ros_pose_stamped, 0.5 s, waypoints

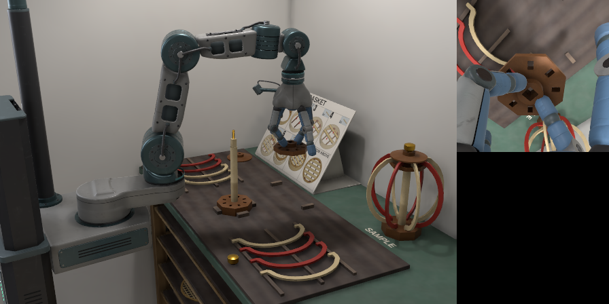R 543 -172 269, 1 0 -100, 100 -7 1, 22, tips 0 -24 157, 99 0 156, 0 17 157, -99 0 156. Base. Camera -287 -1317 753, 45 82 -35, 87 -49 -2
pose: {position: {x: 0.5431, y: -0.1722, z: 0.2690}, orientation: {x: 0.733, y: 0.680, z: 0.003, w: 0.002}}
gripper: {position: 0.0218}
thumb: {thumb_x: 0.0000, thumb_y: -0.0235, thumb_z: 0.1566}
index: {index_x: 0.0993, index_y: 0.0000, index_z: 0.1555}
middle: {middle_x: 0.0000, middle_y: 0.0173, middle_z: 0.1570}
ring: {ring_x: -0.0993, ring_y: 0.0000, ring_z: 0.1555}
base: {forward: 0.0000, left: 0.0000, turn_left: 0.000}

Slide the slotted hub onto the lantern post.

pose: {position: {x: 0.4888, y: -0.0655, z: 0.3193}, orientation: {x: 0.730, y: 0.684, z: 0.001, w: -0.002}}
gripper: {position: 0.0079}
thumb: {thumb_x: 0.0000, thumb_y: -0.0146, thumb_z: 0.1529}
index: {index_x: 0.0991, index_y: 0.0000, index_z: 0.1557}
middle: {middle_x: 0.0000, middle_y: 0.0037, middle_z: 0.1500}
ring: {ring_x: -0.0991, ring_y: 0.0000, ring_z: 0.1556}
